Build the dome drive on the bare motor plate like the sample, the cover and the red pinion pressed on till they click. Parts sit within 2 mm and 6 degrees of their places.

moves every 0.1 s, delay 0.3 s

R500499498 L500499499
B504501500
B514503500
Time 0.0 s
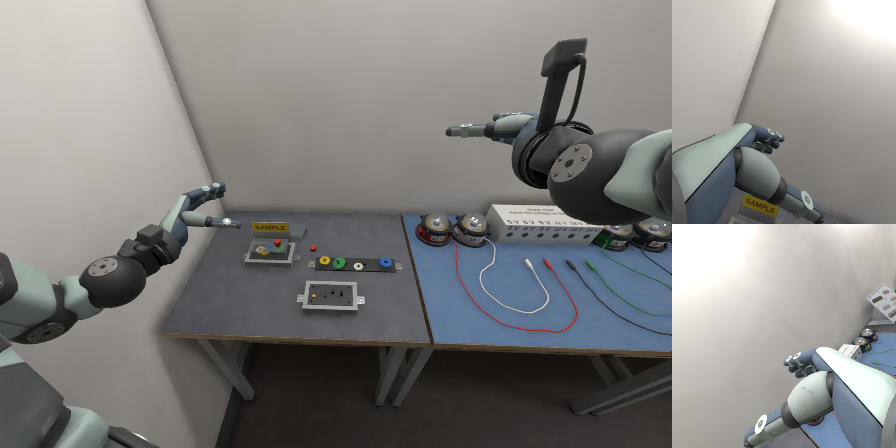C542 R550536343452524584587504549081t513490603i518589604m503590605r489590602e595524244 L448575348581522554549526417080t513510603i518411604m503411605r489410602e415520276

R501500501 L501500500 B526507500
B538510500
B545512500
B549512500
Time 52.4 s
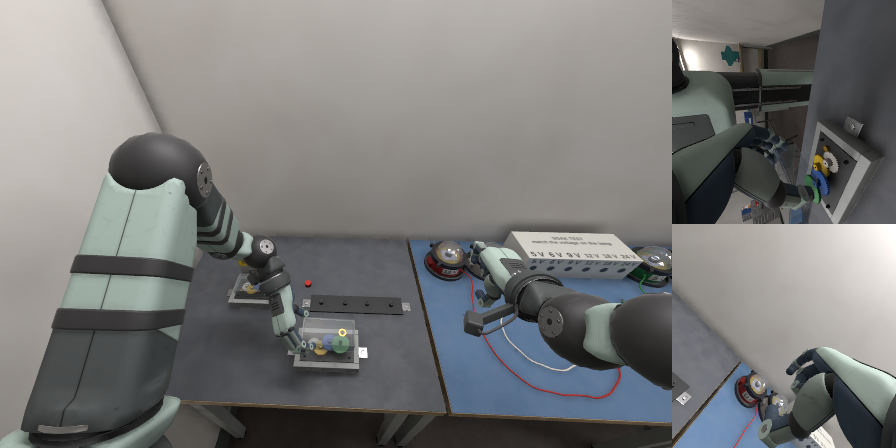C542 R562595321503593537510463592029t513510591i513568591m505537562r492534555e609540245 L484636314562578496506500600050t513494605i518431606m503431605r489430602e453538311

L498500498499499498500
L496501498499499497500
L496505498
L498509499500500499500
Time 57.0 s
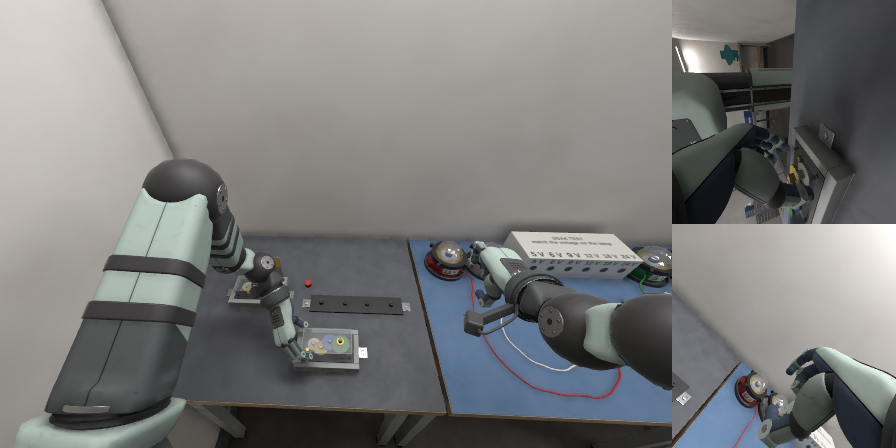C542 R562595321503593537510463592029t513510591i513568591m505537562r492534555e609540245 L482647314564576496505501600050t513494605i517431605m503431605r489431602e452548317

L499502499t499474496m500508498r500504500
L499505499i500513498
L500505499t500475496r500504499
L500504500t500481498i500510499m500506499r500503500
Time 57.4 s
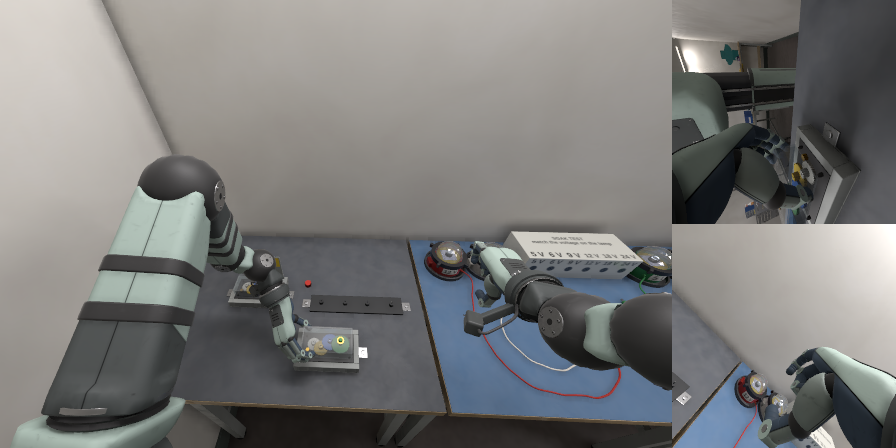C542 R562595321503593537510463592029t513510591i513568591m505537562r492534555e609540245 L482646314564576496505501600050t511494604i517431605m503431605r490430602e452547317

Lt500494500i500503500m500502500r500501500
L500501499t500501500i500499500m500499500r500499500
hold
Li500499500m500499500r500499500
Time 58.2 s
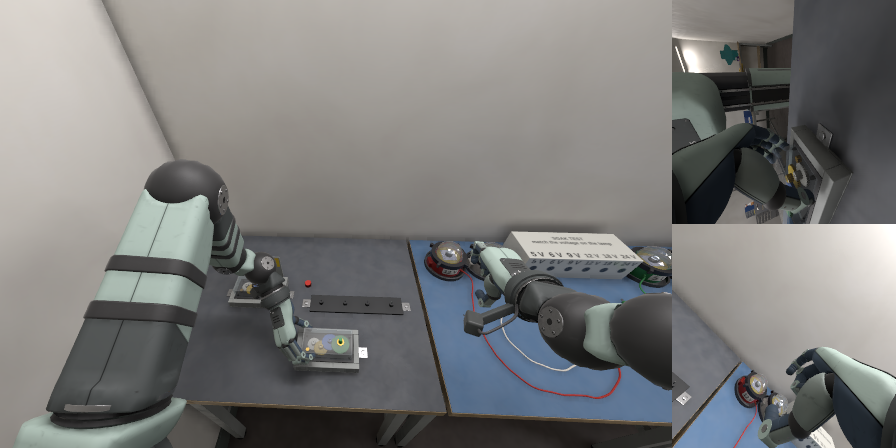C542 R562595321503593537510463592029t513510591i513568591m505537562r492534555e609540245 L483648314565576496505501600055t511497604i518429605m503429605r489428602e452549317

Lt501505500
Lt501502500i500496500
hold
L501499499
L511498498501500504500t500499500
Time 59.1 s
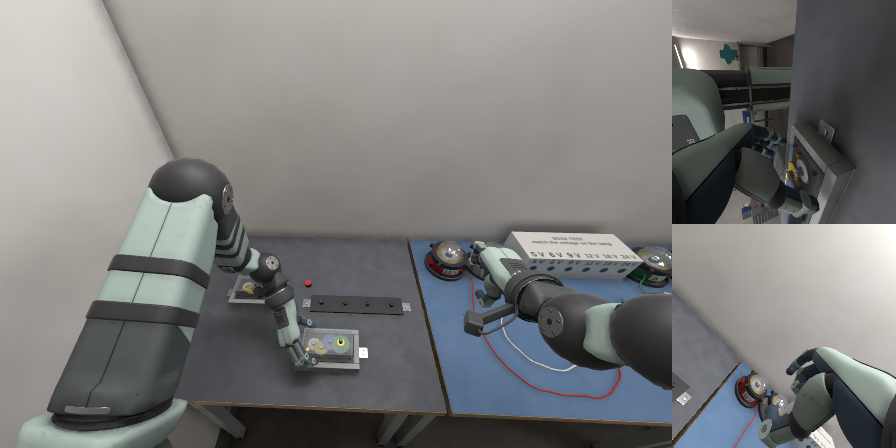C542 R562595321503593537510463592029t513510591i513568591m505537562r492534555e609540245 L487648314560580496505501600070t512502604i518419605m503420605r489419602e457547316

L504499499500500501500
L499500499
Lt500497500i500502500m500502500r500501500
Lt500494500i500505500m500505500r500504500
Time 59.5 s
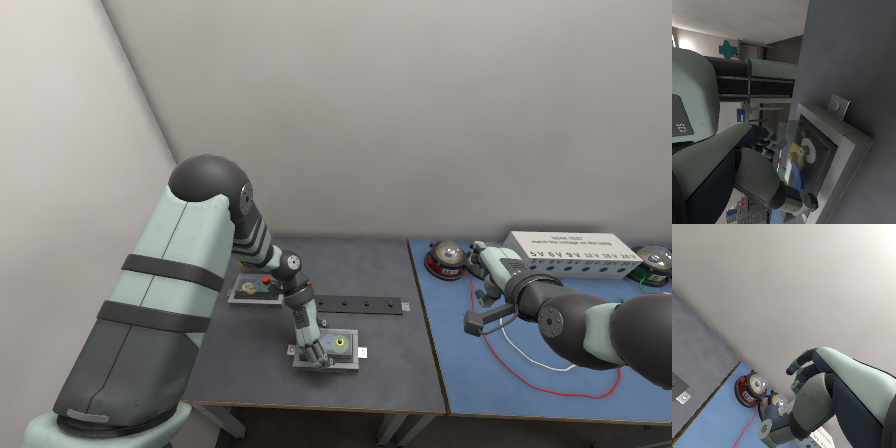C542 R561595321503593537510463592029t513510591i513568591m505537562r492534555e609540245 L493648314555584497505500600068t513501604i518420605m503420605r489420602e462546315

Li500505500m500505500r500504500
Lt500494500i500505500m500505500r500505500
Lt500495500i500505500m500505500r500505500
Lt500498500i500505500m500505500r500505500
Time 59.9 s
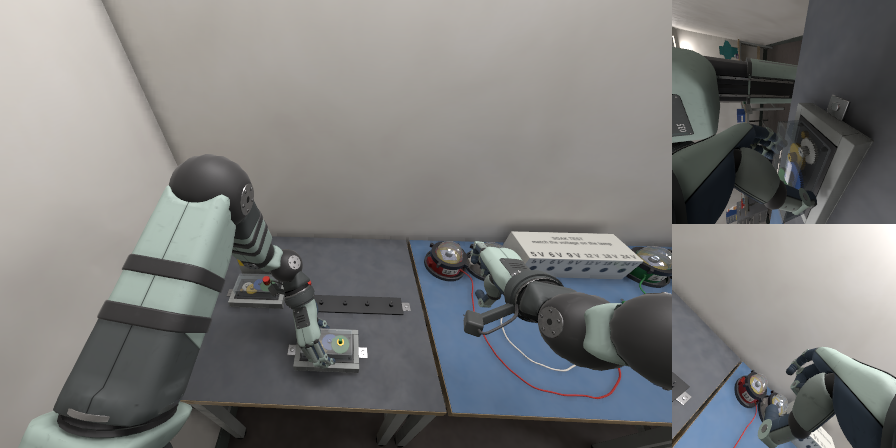C542 R561595321503593537510463592029t513510591i513568591m505537562r492534555e609540245 L493648314555584497505501600060t513497604i518424605m503423605r489423602e462546315

Lt500501500i500505500m500505500r500505500
Lt500501500i501500500m500502500r500505500
Lt500490500i500503500r500505500
Lt501480499i500507500m500502500r500503500
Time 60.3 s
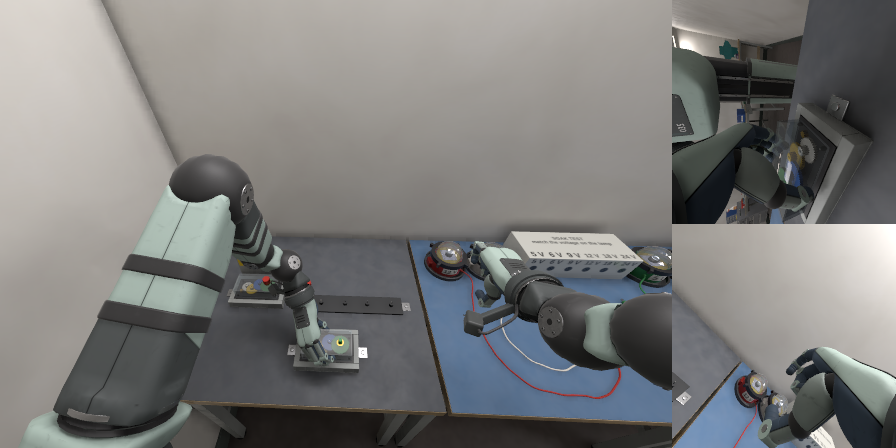C542 R562595321503593537510463592029t513510591i513568591m505537562r492534555e609540245 L493648314555583497505501600054t513495604i518429605m503428605r489428602e462546315

Lt501474497i499512499m500504499
Lt501476497m500505499
Li499513499m500506499
hold
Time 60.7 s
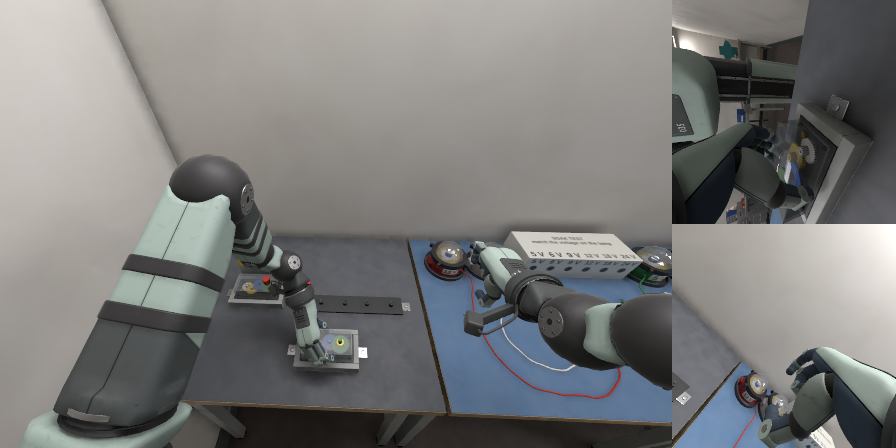C542 R562595321503593537510463592029t513510591i513568591m505537562r492534555e609540245 L493648314555583497505500600051t513493605i517429605m503429605r489429602e462546315

Li500513499
Lt501473495i500515498m500507499r500504499
L500502499t502466492i500519497m500510498r501505499
L501505499t502465491i500520497
L501507499t503464491i500521497m501511498r501506500
L502509499r500506500
L502510500i499520497r500505500
L502511500
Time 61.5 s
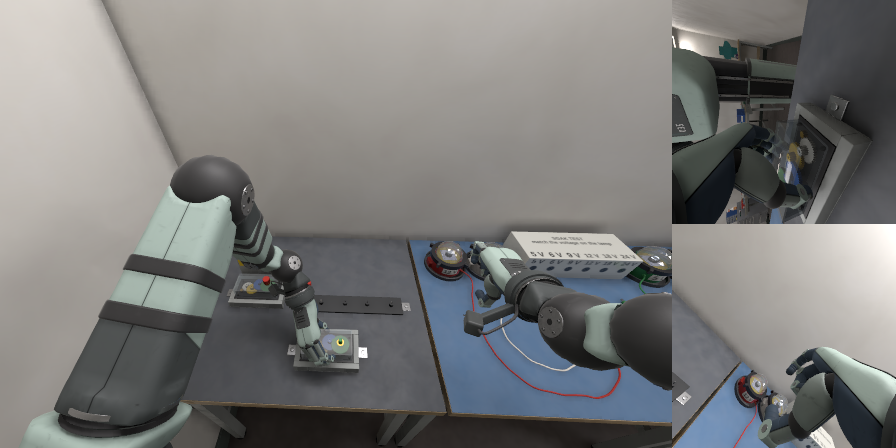C542 R562595321503593537510463592029t513510591i513568591m505537562r492534555e609540245 L493649314555583497505500600050t512492604i518430605m503430605r490430602e462547315

L503511499
L500499500500500500500
hold
hold
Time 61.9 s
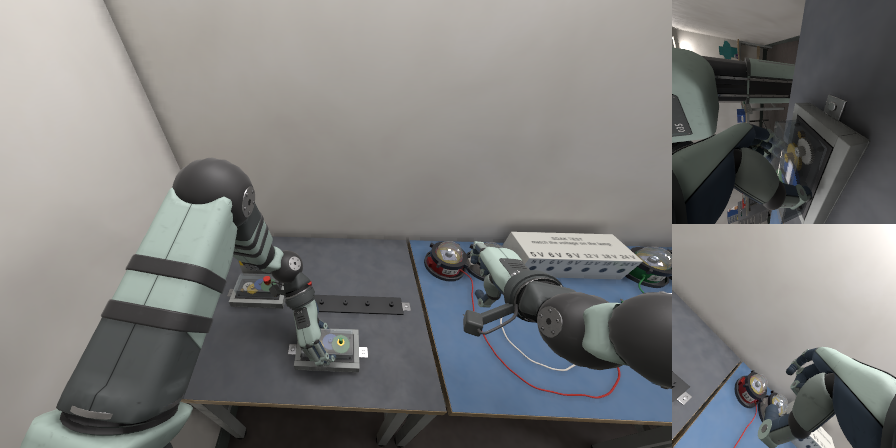C542 R562595322503593537510463592029t513510591i513568591m505537562r492534555e609540246 L493649314556583497505500600050t511493604i516430605m503430605r489430602e462548316

hold
L501501499
hold
L500500499
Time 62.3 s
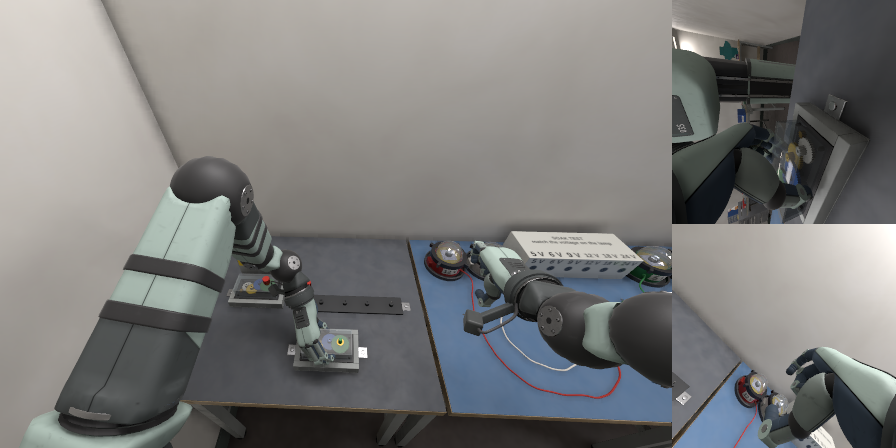C542 R562595321503593537510463592029t513510591i513568591m505537562r492534555e609540245 L493649314556583497505501600050t512493604i517430605m503430605r489430602e462547315

L500498499500500501500
hold
L500498499
Lt501464491
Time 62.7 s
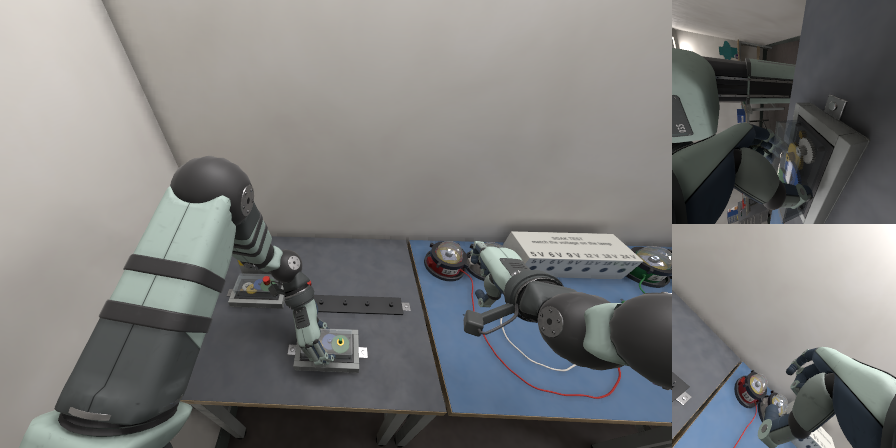C542 R562595321503593537510463592029t513510591i513568591m505537562r492534555e609540245 L493649314555583497505500600050t512493604i517430605m503430605r489430602e462546315

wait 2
L500498499
hold
L500498499
hold
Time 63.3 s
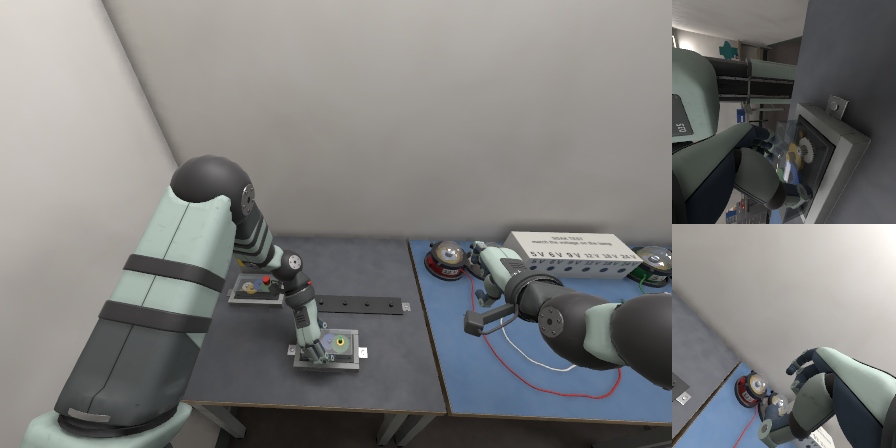C542 R562595321503593537510463592029t513510591i513568591m505537562r492534555e609540245 L493648314555584497505501600050t512493604i517430605m504430605r489430602e462546315

hold
L500501499
L500503499t500472495i500515498m500508499r500504500
Lt500490500i500505500m500503500r500501500
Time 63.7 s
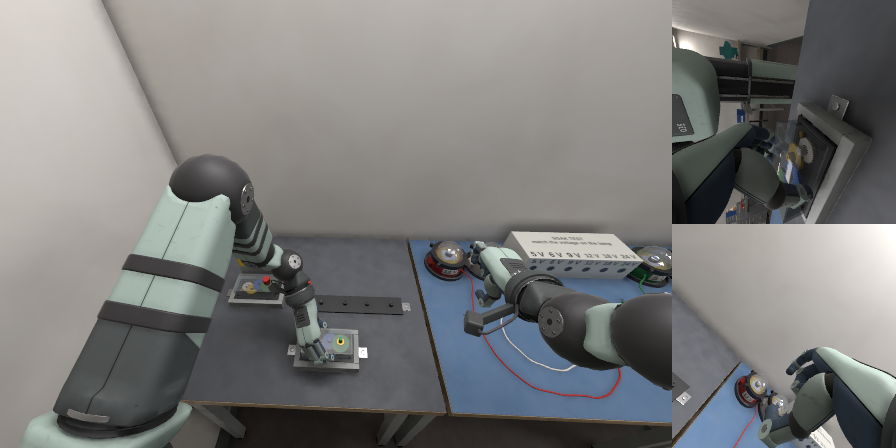C542 R562595321503593537510463592029t513510591i513568591m505537562r492534555e609540245 L493648314555584497505501600050t512493604i517430605m504430605r489430602e462546315

Lt500501500i500499500m500499500r500499500
hold
Li500499500m500499500r500499500
Lt500500499i500499500m500499500r500499500
Lt500502500i500497500m500497500r500497500
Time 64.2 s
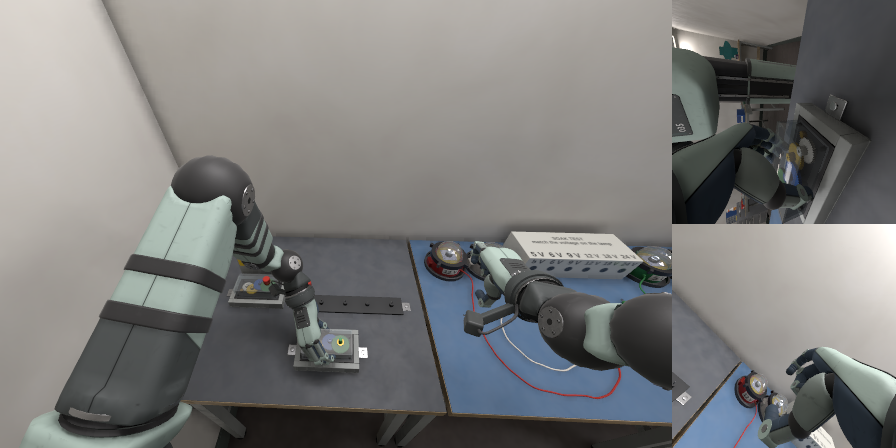C542 R562595321503593537510463592029t513510591i513568591m505537562r492534555e609540245 L493649314555584497505500600054t512495604i517428605m503428605r489428602e462546315

Lt500507500i500493500m500493500r500494500
Lt500508500i500492500m500492500r500492500
Lt500504500i500495500m500495500r500495500
Li500499500m500499500
Lt500499500i500501500
hold
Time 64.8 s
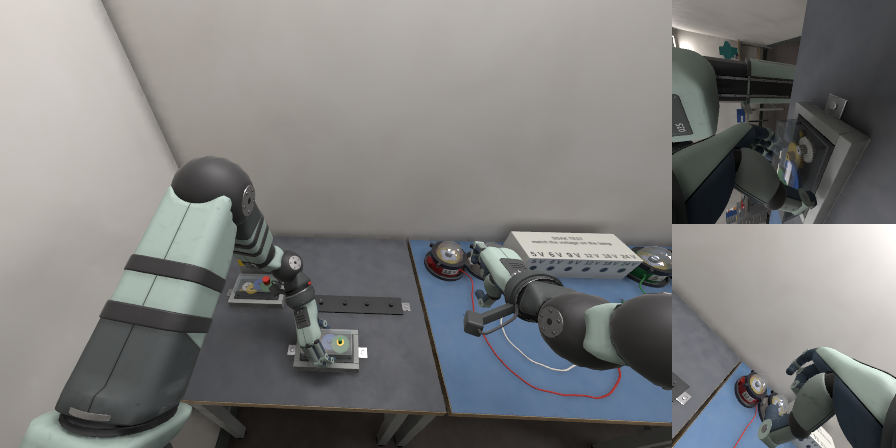C542 R561595321503593537510463592029t513510591i513568591m505537562r492534555e609540245 L493649314555584497505501600068t512501604i517421605m503421605r489421602e462546315

Lt500499500
hold
L499498499
L499490499
L500481499499499500500
L500475499498495501500
L499473499497491501500
L497474500495487500500
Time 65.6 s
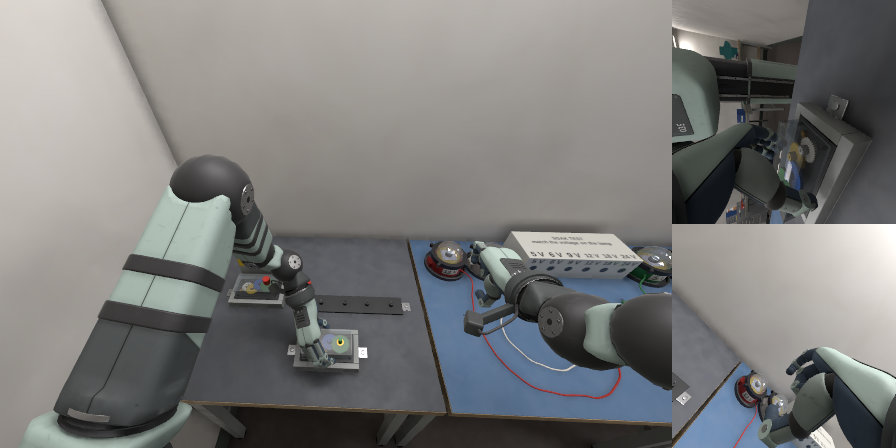C542 R562595321503593537510463592029t513510591i513568591m505537562r492534555e609540245 L493646314555584497505501600067t512501604i517421605m503421605r489421602e461543313

L495475501493483500500
L493476503493482500500
R497501500 L492477504494482500500
R489506504499498499500 L491479506494482500500
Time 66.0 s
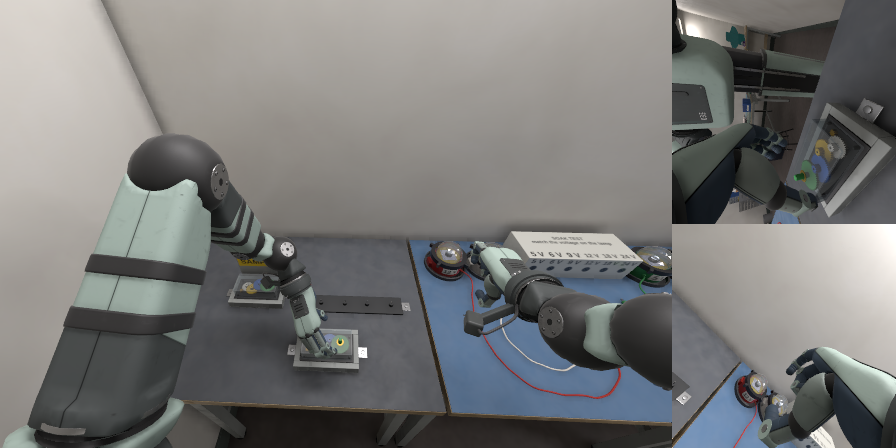C542 R561595321503593537510463592029t513510591i513568591m505537562r492534555e609540245 L492635314554584500489507599067t512501604i517421605m503421605r489421602e453536310

R478513510497495498500 L490480507493482500500
R468520516495492498500 L488481508493482499500
R461524520495491498500 L486482509493482498500
R458526520495491498500 L485483510494482498500
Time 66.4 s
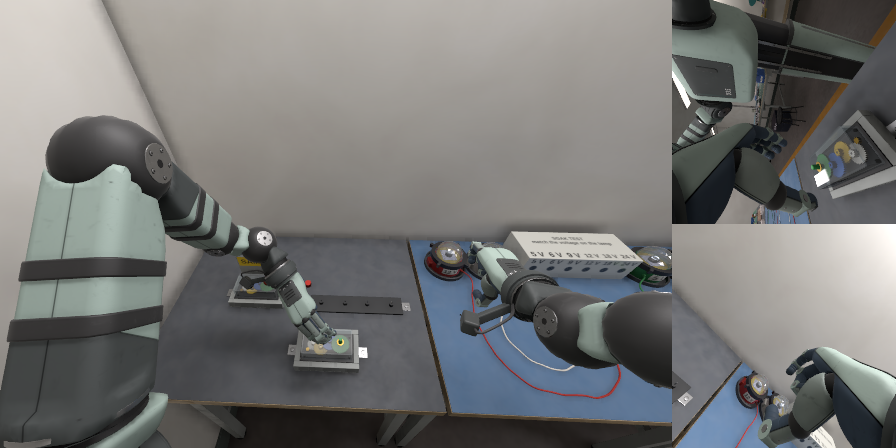C542 R559597323503593536508464593029t513510591i513568591m505537562r492534555e606539250 L489625317553585507463516592067t512501604i517421605m503421605r489421602e441531306

R458526519494490498500t501503500i500498500e473512540 L484483510494481498500
R459525519495490498500t501506500i500495500e475516536 L485484510494482498500
R460525519495490498500e473517533 L485485510494482498500
R460526520495490498500i500495500 L484487511494482498500
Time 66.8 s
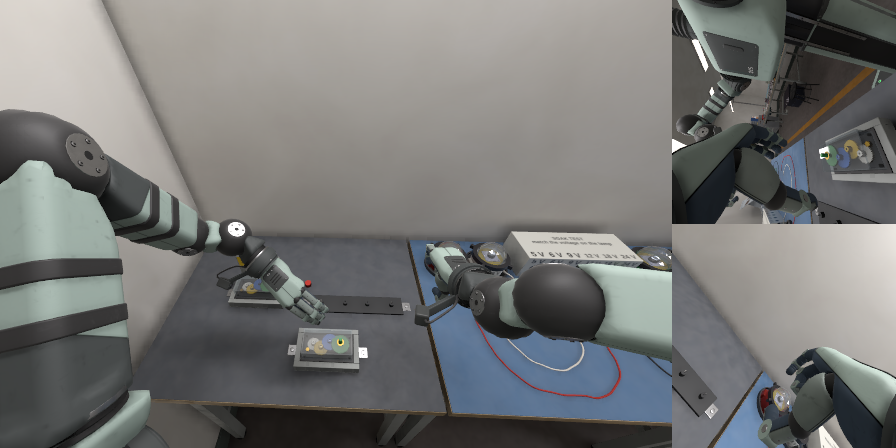C542 R542608331502596528495472596029t513511591i513568591m505537562r492534555e595541267 L483618322552585513440525576067t512501604i517421605m503421605r489421602e429529300

R460525520495490499500i500496500 L484488511495482497500
R460525519495490499500t500501500 L484488512495482496500
R460525519495490500500t500501500 L484488512495482496500
R460525520495490500500t500498500i500499500 L484488511495482496500
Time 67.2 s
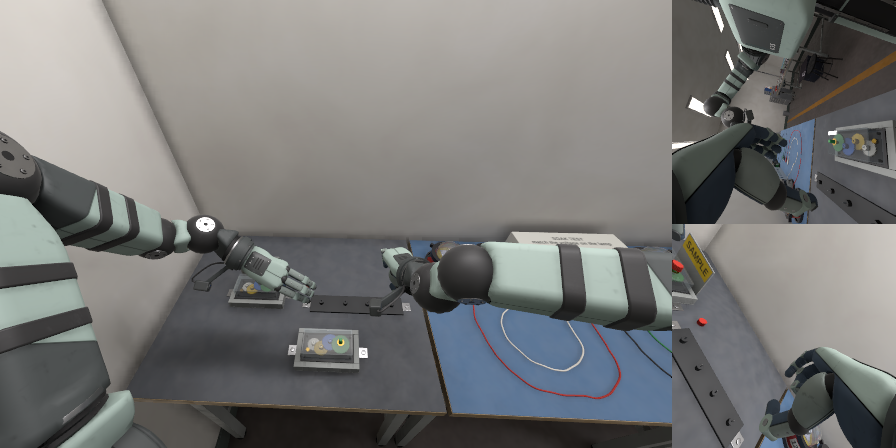C542 R525619340502598520479480596021t514516591i514563591m505537562r492534555e582548280 L476612327550585519423533554067t512501604i517421605m503421605r489421602e419528294

R461526520495490500500t500501499i500496499m500500499r500500499e465526519 L484489511494482496500
R460526520495490500500t500501500i500500501m500499500r500500501e463528517 L483490512494482496500e493500492
R460525520495490500500i500501500m500499500e459528514 L483490513495482495500e502497499
R460525520495490500500m500500501r500500501e455529510 L483490513495483495500e506496502
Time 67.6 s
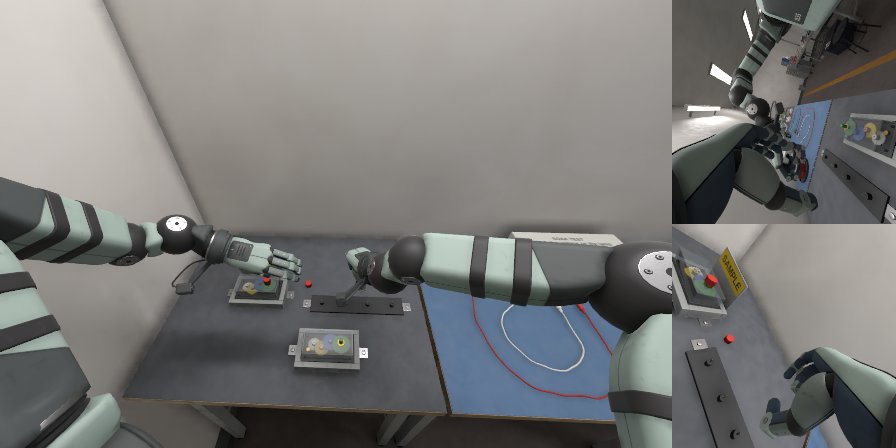C542 R507631349500599512465489593020t514516591i514561591m505537562r492534555e568557289 L469607333549583526414542529067t512501604i517421605m503421605r489421602e412528287

R461525519495491500500 L483491512495483495500e506498502
R467522516496492501500 L483491512495482494500e500499499
R474516513497493501500 L483491512496482494500e499500499
R486508507 L483492512496483494500e500500500
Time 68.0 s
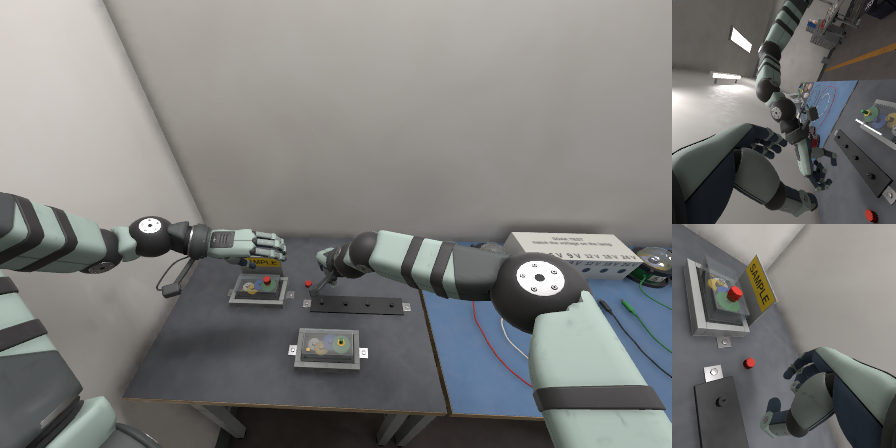C542 R490643358500600504451497587018t514518591i514561591m505536563r492534556e549569293 L462603339547582531413549502067t512501604i517421605m503421605r489421602e413527286

L483492512495483493500e498501498
L484491512496483493500
L484492512496483493500
L482493513496483492500e496500497
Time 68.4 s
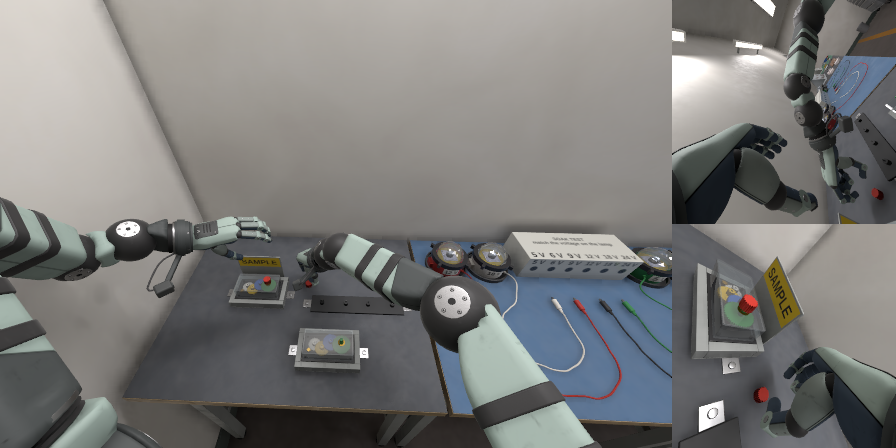C542 R480649362499600499444500583018t514518591i514561591m505537563r492534556e538576292 L454600345546581537421556475067t512501604i517421605m503421605r489421602e414526285

L482493513496483492500e503499503
L485493511496485493500e504498503
L489494508497488495500e501499500
L494497504499493497500e499501500
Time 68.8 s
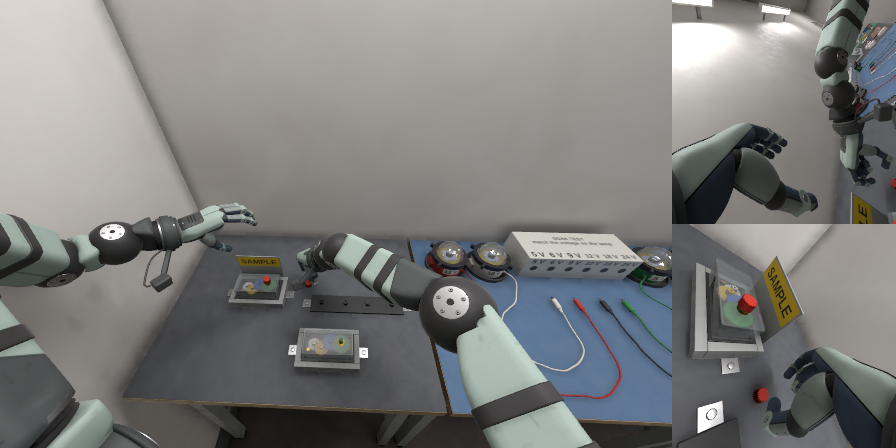C542 R480648363499600500445500583018t514518591i514561591m505537563r492534556e538576292 L446597352545578543437562453067t512501604i517421605m503421605r489421602e412525283

hold
hold
hold
L501499498
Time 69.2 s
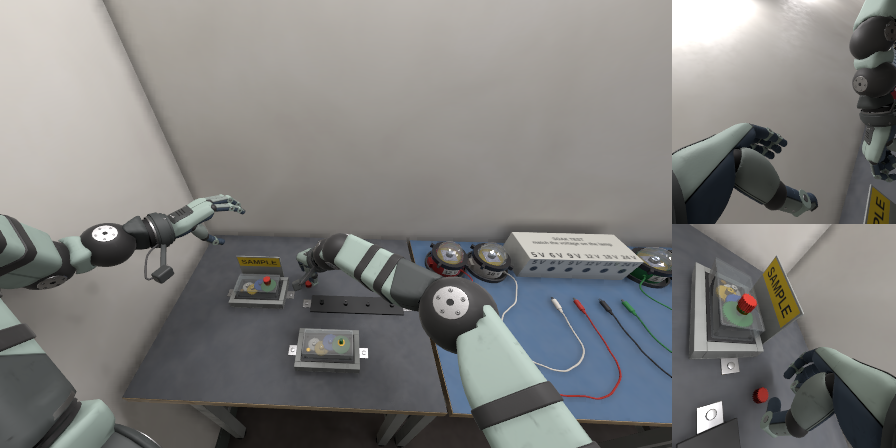C542 R480649362499600500445500583018t514518591i514561591m505537563r492534556e538576292 L442595355543577547449564442067t512501604i517421605m503421605r489421602e413525283

hold
R502498498 L502498497
R503498498
R502499498
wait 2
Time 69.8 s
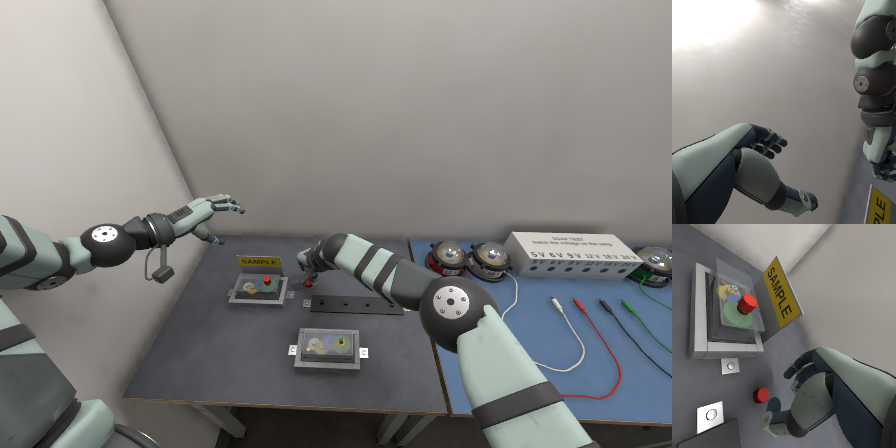C542 R481648362499600500445500583018t514518591i514561591m505537563r492534556e539576292 L442595355543577547449564442067t512501604i517421605m503421605r489421602e413525283

R501505499
R501512500
R500517500500499501500e495520499
R500519500e496529498
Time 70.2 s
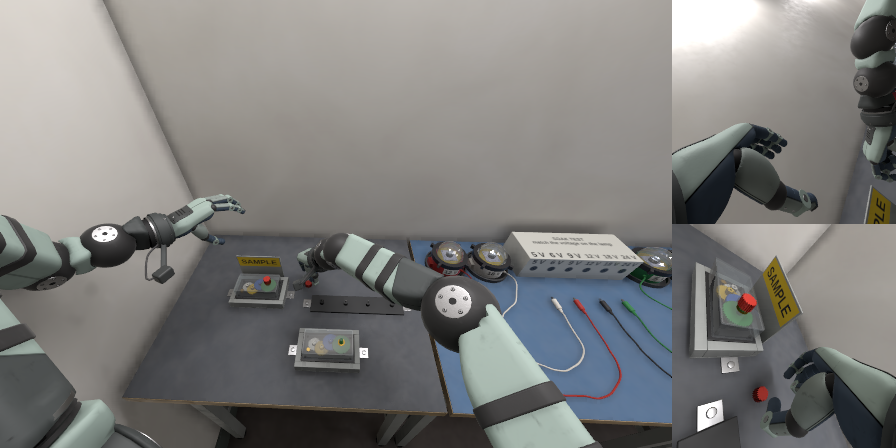C542 R481649363499600500445500583018t514518591i514561591m505537563r492534556e538576292 L442595355543577547449564442067t512501604i517421605m503421605r489421602e413525283

R500517500e494530496
R502513499e494524496
R502506498e496513498
hold
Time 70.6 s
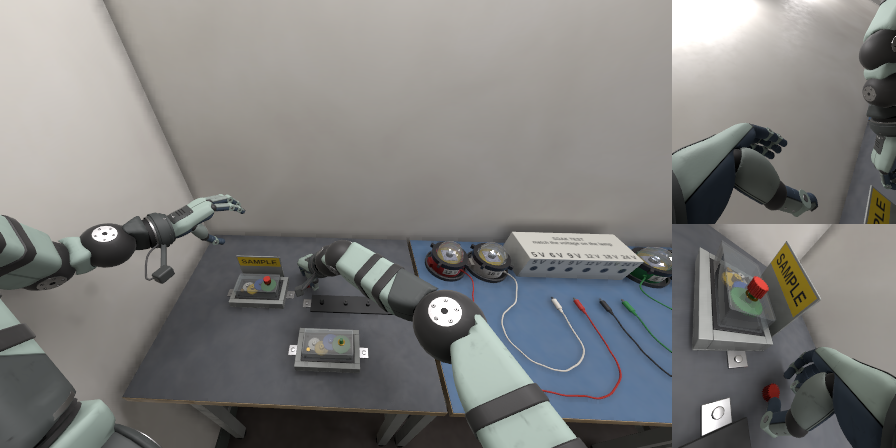C542 R480657363498600499444500583018t514518591i514561591m505537563r492534556e537586292 L442595355543577547449564442067t512501604i517421605m503421605r489421602e413525283

R501499498
Rt500502500i500498500
Rt501505499i501495500
hold
Rt501504500i501495500
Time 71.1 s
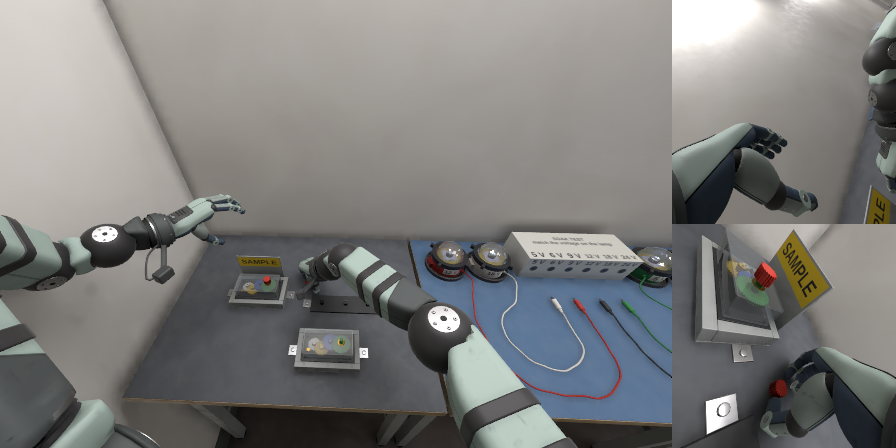C542 R481659363498600499444500583018t514518591i514561591m505537563r492534556e537590291 L442595355543577547449564442067t512501604i517421605m503421605r489421602e413525283

Ri500495500
Ri500495500
Rt500502500i500495500
Rt500503500i501495500
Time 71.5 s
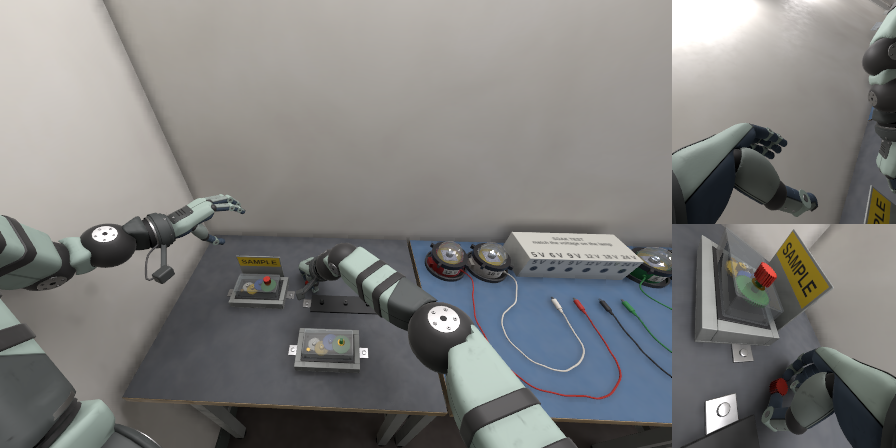C542 R481659363498600499444500583010t515523591i515554591m505537563r492534556e537590291 L442595355543577547449564442067t512501604i517421605m503421605r489421602e413525283

Rt500500499i500499499m500500499r500500499
Rt500502498i501498498m500500497r500500498
Ri500498498r500500497
Rt500504499i500497499m500500497
Rm500500497r500500498
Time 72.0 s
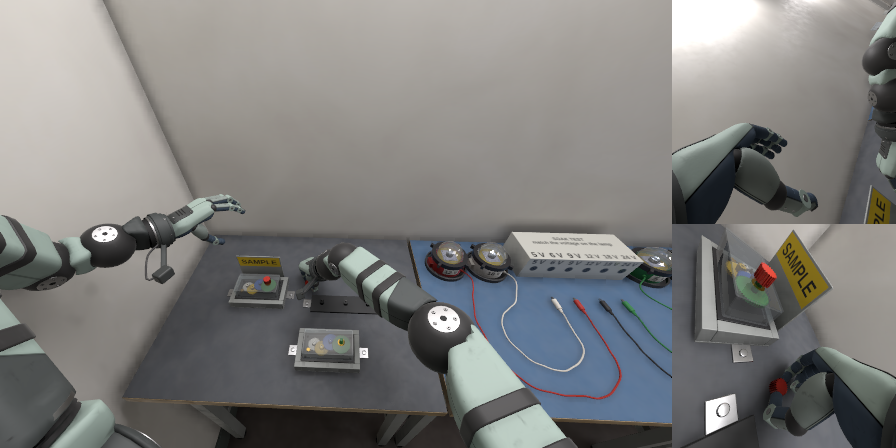C542 R481659363498600499444500583008t515524591i515551592m505537562r492534556e537590291 L442595355543577547449564442067t512501604i517421605m503421605r489421602e413525283

Rr500500498
Rm500500497r500500498
R501498498r500500498
R502493497
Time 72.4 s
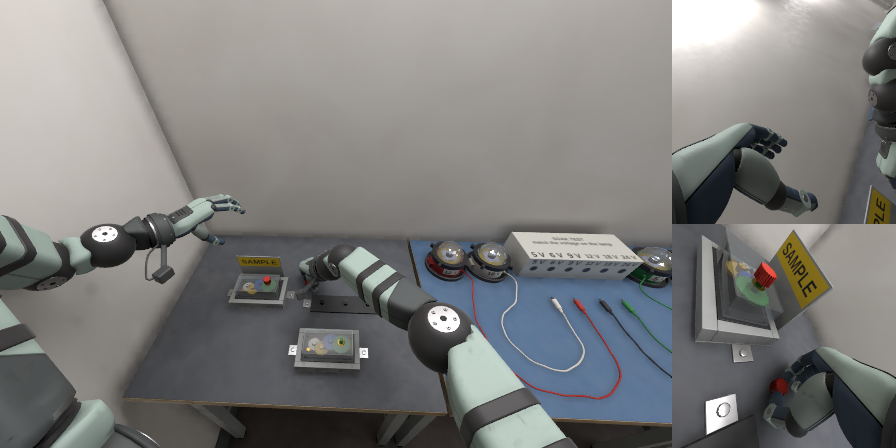C542 R481659363498600499444500583007t515525590i515551591m505537558r492534553e537590291 L442595355543577547449564442067t512501604i517421605m503421605r489421602e413525283

R504487497500499500500
R513482494500496500500i501496499r500501499
R523477489500493500500
R534476481500490500500
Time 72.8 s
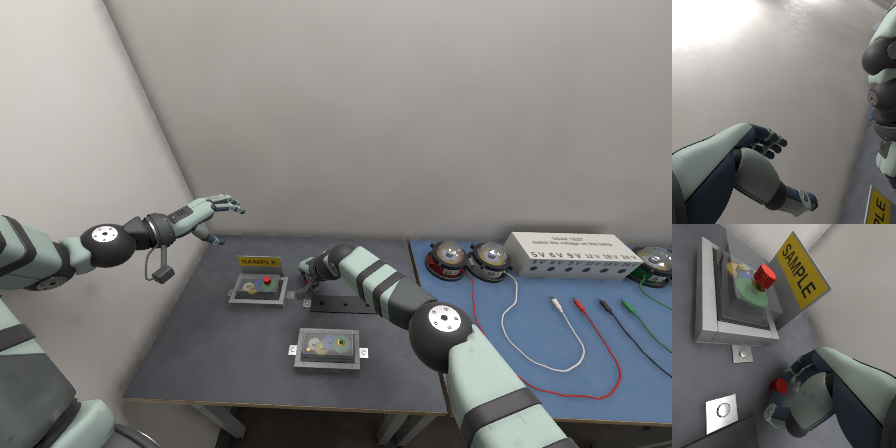C542 R481657363498600499444500583007t514525590i515551591m505537556r492534550e539588292 L442595355543577547449564442067t512501604i517421605m503421605r489421602e413525283

R539476472500488501500e562486498
R538477464500487501500e562489493
R534480458500486500500e554489488
R526483452499486500500e548492486
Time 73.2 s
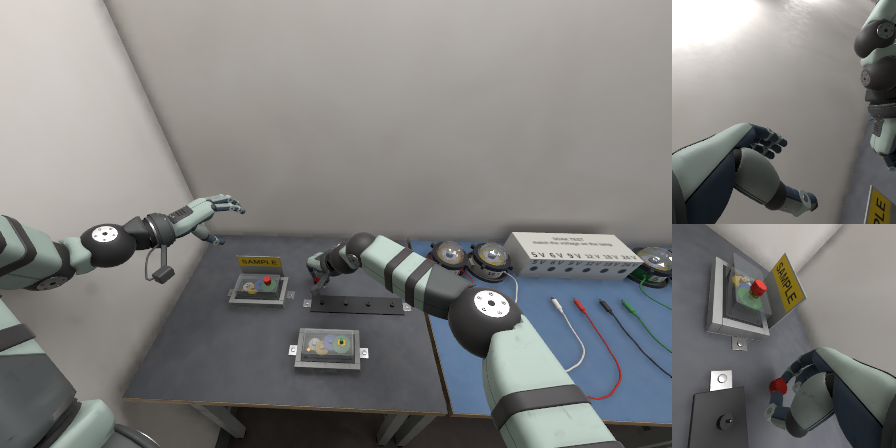C542 R492649357499600500435500576007t514525590i515551592m505537556r492535550e561581293 L442595355543577547449564442067t512501604i517421605m503421605r489421602e413525283

R517484449500487500500
R508489445500487500500
R501492446499487500500
R495499453499489500500e511503494
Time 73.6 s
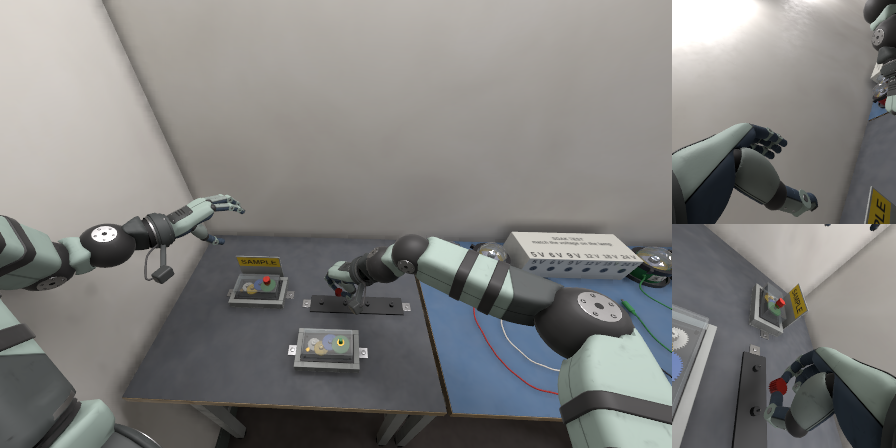C542 R504641339498600500421499562007t514525590i515551592m505537556r492535550e582578287 L442596355543577547449564442067t512501604i517421605m503421605r489421602e412525283

R493506464499491500500
R495506480499494500500
hold
hold
